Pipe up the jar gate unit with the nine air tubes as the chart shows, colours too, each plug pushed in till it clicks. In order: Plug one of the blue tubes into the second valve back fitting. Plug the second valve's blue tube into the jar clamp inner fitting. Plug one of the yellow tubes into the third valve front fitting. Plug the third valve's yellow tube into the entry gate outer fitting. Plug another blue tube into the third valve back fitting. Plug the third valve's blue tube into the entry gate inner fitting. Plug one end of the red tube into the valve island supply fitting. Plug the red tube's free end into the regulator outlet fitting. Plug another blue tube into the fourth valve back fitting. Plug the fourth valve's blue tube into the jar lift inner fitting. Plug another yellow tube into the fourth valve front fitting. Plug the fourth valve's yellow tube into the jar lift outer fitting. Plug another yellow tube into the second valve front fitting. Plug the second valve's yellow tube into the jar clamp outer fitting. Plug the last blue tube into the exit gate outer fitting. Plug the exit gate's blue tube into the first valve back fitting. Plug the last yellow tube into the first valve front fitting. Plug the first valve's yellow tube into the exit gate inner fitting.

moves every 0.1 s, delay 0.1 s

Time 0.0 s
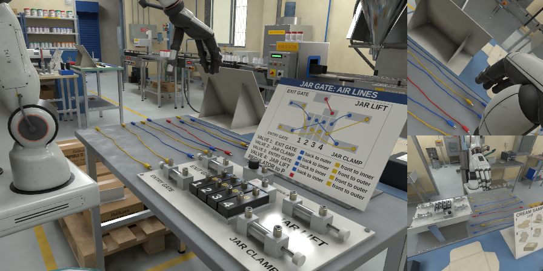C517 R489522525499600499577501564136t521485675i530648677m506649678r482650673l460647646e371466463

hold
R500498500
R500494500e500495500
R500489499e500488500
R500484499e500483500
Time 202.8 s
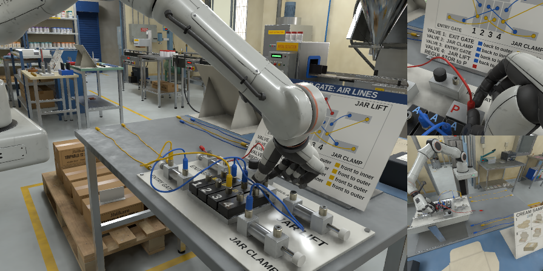C517 R538579430467587538579503561000t526553655i527580657m509564588r486561579l469560572e452468404

R499495501t502524487i505476485
hold
R499496500
hold
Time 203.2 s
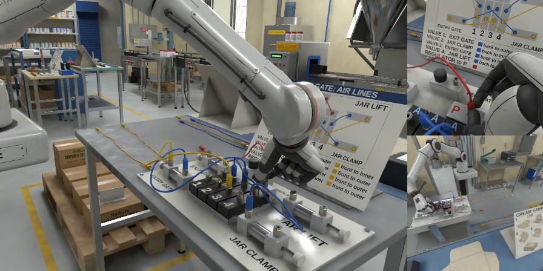C517 R538578430467587538579503561000t525553656i526579658m509564588r486561579l469560572e452467404

hold
R498501500
R498504501499500500500
R498507501
R498508501
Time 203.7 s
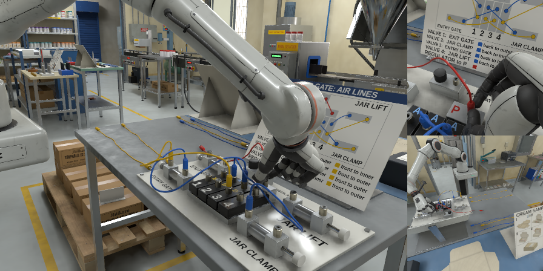C517 R538579430467587537579503561000t525553656i526579658m509564588r486561579l469560572e452467404

hold
R497508501
hold
hold
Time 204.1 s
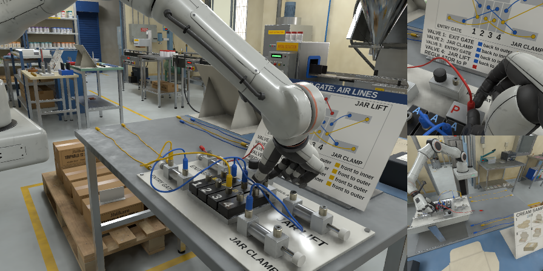C517 R538579430468587538579503561000t526553655i526579658m509564588r486561579l469560572e452468404

R498505500t501513494i503487493
R498502500500500500500t499500500i500499500
R498500500t500499500i500501500
R498499500t499498500i499502500
R500496499t500497500i499503500
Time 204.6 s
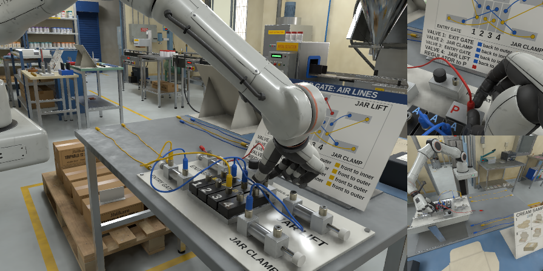C517 R538579430468587538579503561000t525552656i526579658m509564588r486561579l469560572e452468404

R502492497t500497500i499503500
R504483494t500492499i499508499m500498506r500498505l501498504
R505472493i499508499m500497510l500498504
R503460494500501499500t499496499m500499512r500497509l501497508
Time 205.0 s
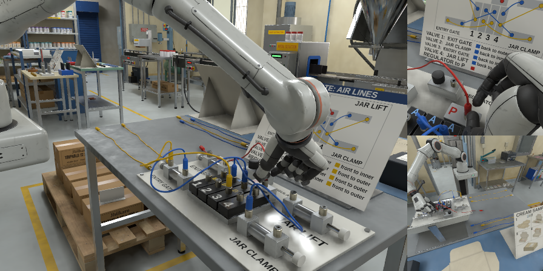C517 R539575429468587538579503561005t525548655i525584658m509563590r486560581l469559573e451467403

R500452499500502500500m500500509r500499506l500499505
R494453512500503500500m500501506r500500505l500501504
R487462527499503500500i500499499r500500503l501500502
R482476539499503500500m500500502r500500503l501500502
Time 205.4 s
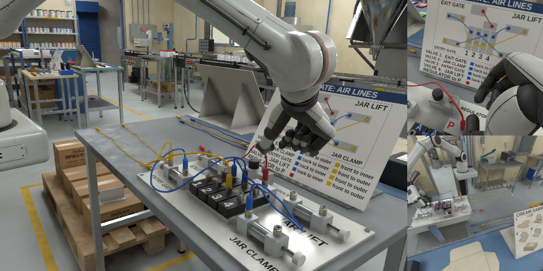C517 R540557429470587539581502558012t524543654i524591657m509562603r486558589l469557580e446455405

R480487547500503499500m500500502
R479498549500504500500r500499502l500499502
R479502549500505500500
R479503549500505499500
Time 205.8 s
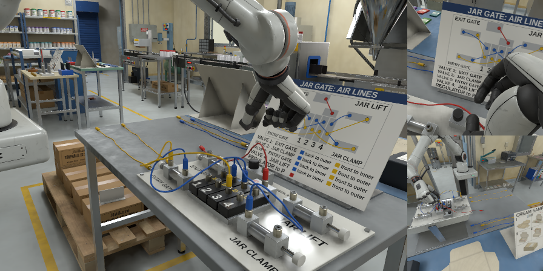C517 R533550448472588539584502554011t524543654i525590656m509562605r486558592l469557583e437442415

R479503549500505499500r500500501l501499501
R479503549500505499500
R479504549500505499500
R479507547500505499500
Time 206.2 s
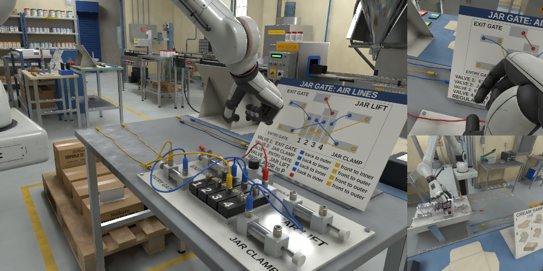C517 R525552470476588541588502547011t524543654i525590656m509562605r486557594l470555585e431434425

R479511547500505499500
R481517545500504499500
R482523543500504499500
R484530538500504498500
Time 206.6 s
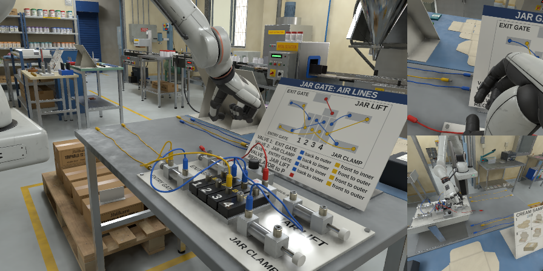C517 R517558491480589542591501540011t524543654i525590656m509562605r486557594l470555585e427432434

R486535533500504498500
R488539528500504499500
R490540525500503499500
R492535520500502499500
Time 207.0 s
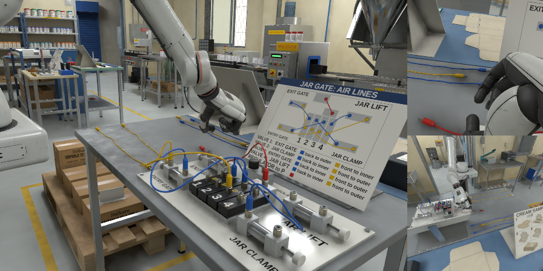C517 R511573506483589542594501535011t524543654i525590656m509562605r486557594l470555585e431437443

R495526514
R498513507501501499500
hold
R500498499
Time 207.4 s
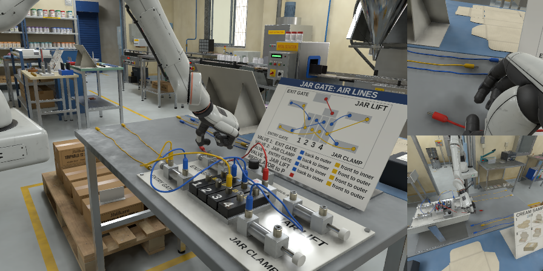C517 R509585513484589542594501534011t524543654i525590656m509562605r486557594l470555585e435444449

hold
R498500501
R492504510
R484509520500501500500
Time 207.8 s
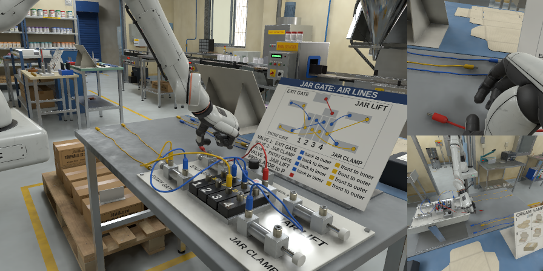C517 R509585513485589543594500533011t524543654i525590656m509562605r486557594l470555585e435444449

R480511525
R481511523499501500500
R486512517
R491512510
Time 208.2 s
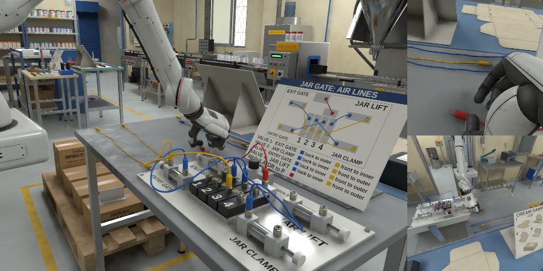C517 R502590523485589542595501532011t524543654i525590656m509562605r486557594l470555585e434446456

R496510504
R498507501
R499504500
R499502499
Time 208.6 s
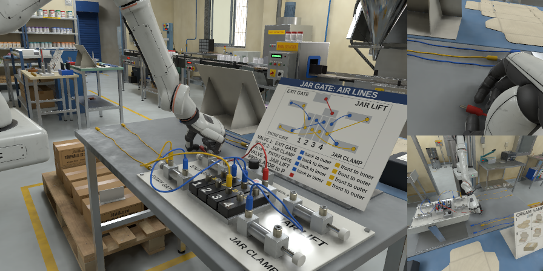C517 R499595526485589542595501532011t524543654i525590656m509562605r486557594l470555585e435449459

R499501499
hold
Ri500500501
Rt500500501
Rt500502501i500498501
Rt500505500i501495500
hold
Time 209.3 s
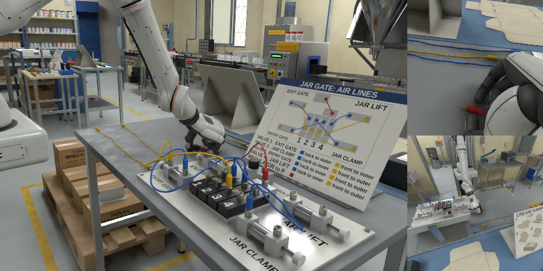C517 R500595526485589542595501532009t525545655i525589657m509562605r486557594l470555585e435449459

Ri500495500
Rt499502500i500495500
Ri500495500
Rt499503500i500495500
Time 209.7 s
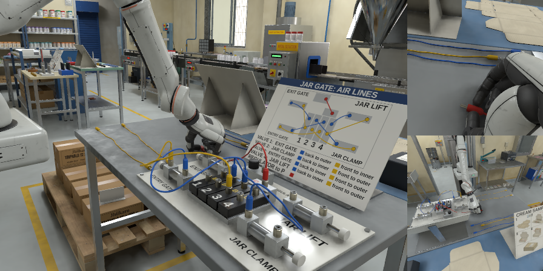C517 R500595526485589542595501532002t525549654i526582656m509562605r486557594l470555585e435449460

Rt499503500i500495500
Rt500502499i501497498r500500499
Rt501511495i502489494m500500496r500500496l500501497
Rt502519490i504482488m500499495l501501496
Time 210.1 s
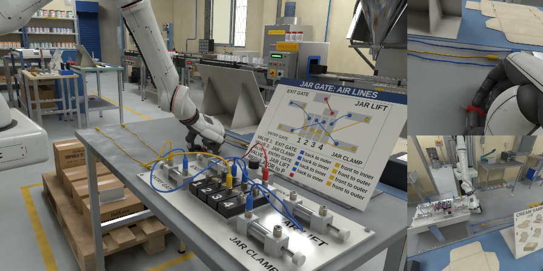C517 R500595526485589542595501532000t525550654i526579656m509562605r486557594l470555585e435449460

Rt502521489i504480487m500500495r500500496l501501496
R500499499t502522489i504480488m500500495r500500496l501501496
R500496498m500500495r500500496
R501490496500500499500t502520490i503481489m500500496r500501496l501501497
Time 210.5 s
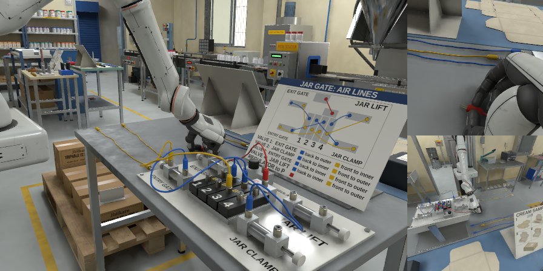C517 R500595526485589542595501532000t525551654i527578656m509562598r486557588l470557579e435449459

R502478493499500498500t502516492i503485491m500500496r500501496l500501497
R504467490497499498500t501512494i501489494m500500496r500501496l500501497
R505457487494498496500t501511495m500500496r499501496l500501497
R507452484490498494500t503514493i496488493m500501496r499501496l500501497
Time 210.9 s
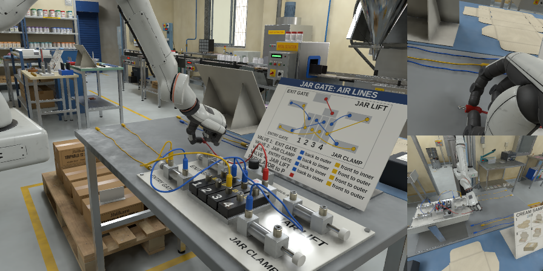C517 R501584522487591539595499533000t524551654i530578656m509562593r486558583l470558575e431443456

R507451481487497493500t504516492i502486492r500501497
R508453479485497492500t504518491i503484491m500502498r500502498
R509458476483498492500t503520490i502481489l500501499
R508465476483499492500t504522488i503479487r499502499
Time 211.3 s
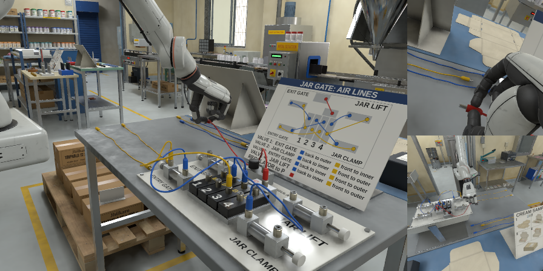C517 R505564513497598521593495536000t525552654i528578657m509563589r486560580l469559572e418429450

R509469475483500492500i503479487
R510473473482501492500t504524487i504478486
R511477472482502493500i505479487
R513481471482503493500
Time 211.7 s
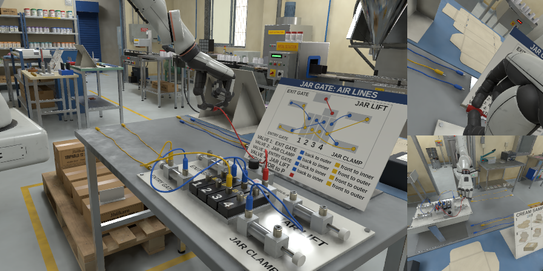C517 R510551500508600495593494537000t524552654i526578656m509564589r485561579l469560572e408423446

R515484471482503493500
R516488472482503493500
R518491472481504493500
R519494472481504494500
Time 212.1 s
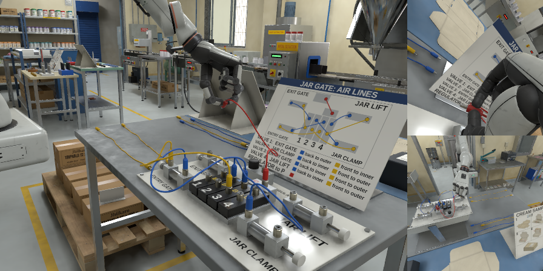C517 R517545486517594470594494534000t524552655i526578656m509564589r485561579l469560572e407422446

R520497472482504494500
R520500472482505494500
R520504473481505494500
R522507472481504494500
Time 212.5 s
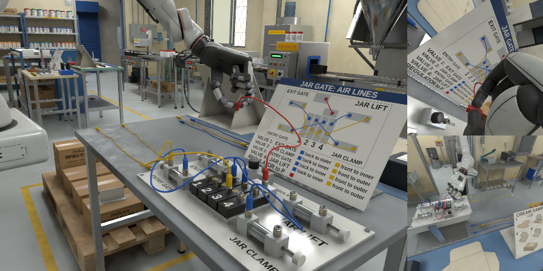C517 R526544473520581445596496529000t524552655i526578656m509564589r485561579l469560572e412426450

R522512472481504495500
R522517472481504495500
R521525472481504496500
R520531474481503496500
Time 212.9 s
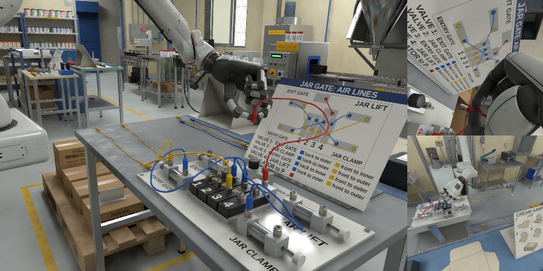C517 R536549460520562424597498524000t524552655i526578657m509564589r485561579l469560572e423435456

R517531479485502497500
R512527485489501498500
R506516491494501499500t505524487
R501505497498500499500
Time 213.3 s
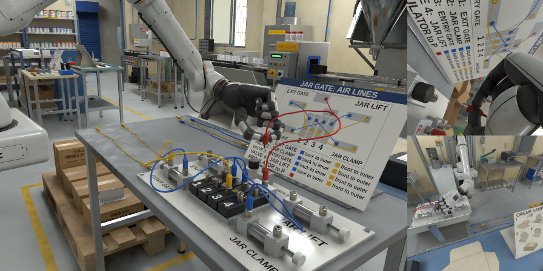C517 R542561451517546413598501520000t524552655i526578657m509564589r485561579l469560572e435451461

hold
Rt505521489i504482490
Rt504516491i503486492m500501498r500502498l500500499
R500500499t504512494i502490495
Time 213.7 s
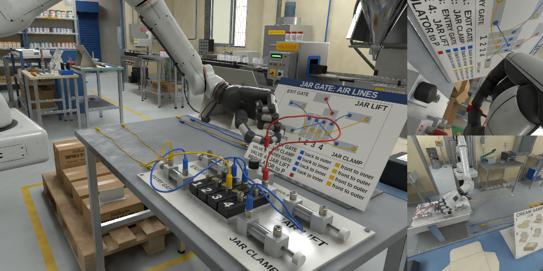C517 R542561451518545413598500520000t525552655i526578657m509564589r485561579l469560572e436452462

Rm500500499r500501499
R500500498t503512494m500500501r500500501l501500501
R500500498
hold
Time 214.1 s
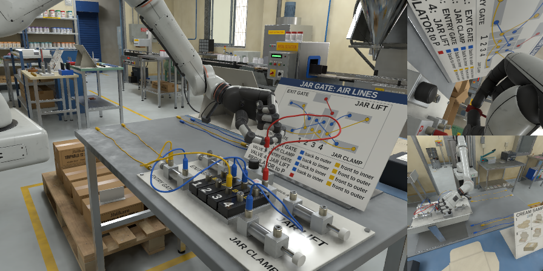C517 R542561450518545413598500520000t525552655i526578657m509565588r486562578l468560571e437452462

hold
hold
hold
hold
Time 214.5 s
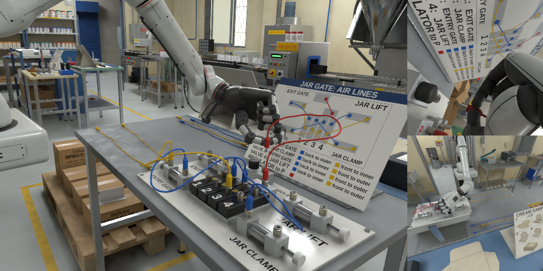C517 R542562450518545413598500520000t525552655i526578657m509565588r486562579l468560572e437453462

hold
R499513500496500503500
R499526501492500506500
R498525501t503513493m500499501r500499500l501499500
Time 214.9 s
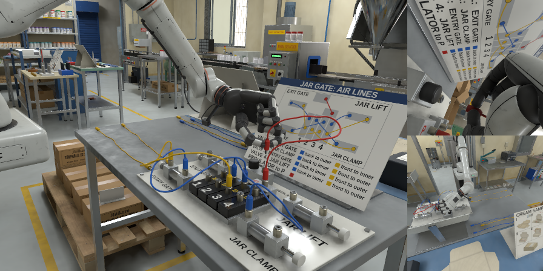C517 R542565450516543411598504520000t525552655i526578657m509565588r486562579l468560572e438454462

R499513500498500501500t503516492i502487493
R499504500t503518491i503485492
Rt503514493i502488494m500501499r499501499
Rt503512494i502490495
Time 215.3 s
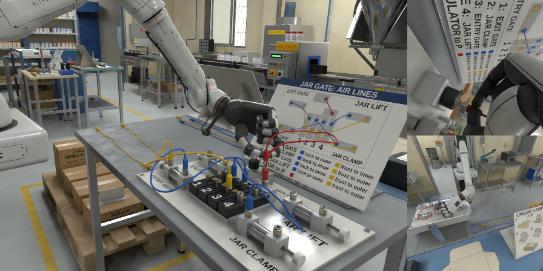C517 R542571450515540409598507519000t525552655i527578657m509564589r486561579l469559572e441461465

hold
Rm500499501
R499500499
R498500499
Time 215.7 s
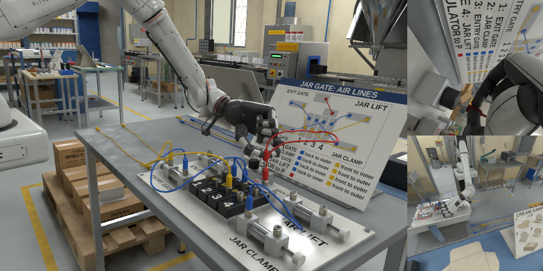C517 R542571450515540410598507520000t525552655i526578657m509564588r485562579l469559572e441461465

hold
hold
hold
hold
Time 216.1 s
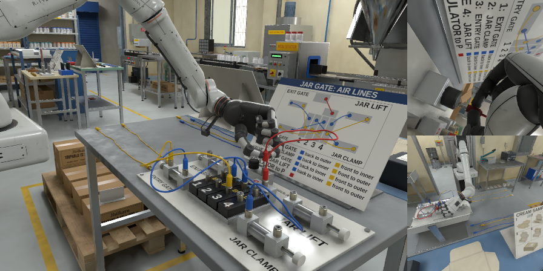C517 R542571450515540410598507520000t525552655i526578657m509564589r485562579l469559572e441461465

hold
hold
R500499499
R501500498
R500502498
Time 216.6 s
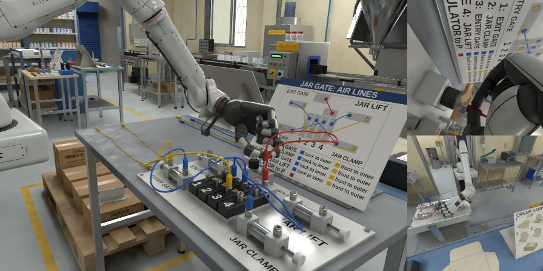C517 R542571450515540410598507520000t525552655i526578657m509564589r485562579l469559572e441461465

R499502499
R499502500
R500502500
hold
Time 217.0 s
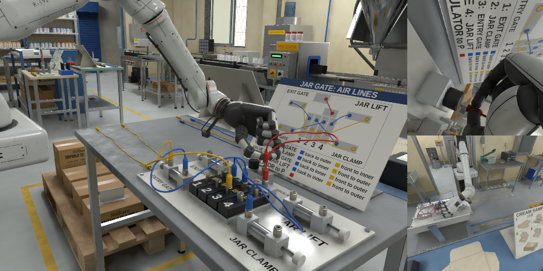C517 R542572450515540409598507520000t525552655i526578657m509564589r485562579l469559572e441462465

Rt503514493i502487493r500500501
Rt504516491i503485491
Rt504519490i504483490
Rt504522488i504480488
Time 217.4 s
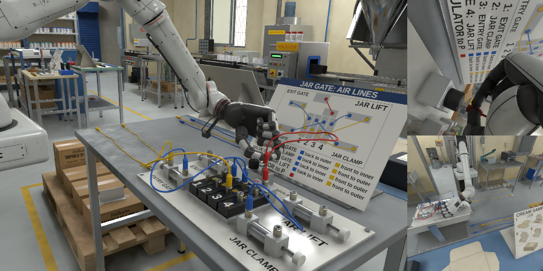C517 R542572450515540409598507520000t525552655i526578657m509564589r485562579l469559572e441462465

R498502500i504481488r500500499
R497505500i504480488
R496508500t505524486i505478486
R496510500
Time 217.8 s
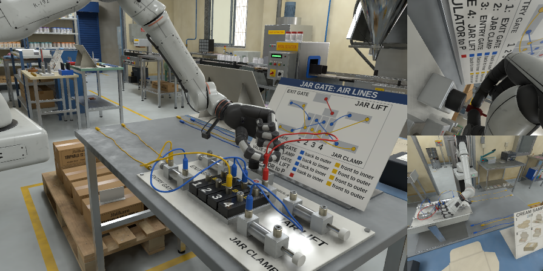C517 R542573450516540410598507520000t525552655i527579658m509564589r486561579l469559572e441463465

R496511499
R496512499
R496511498
Rt503523487i505477484
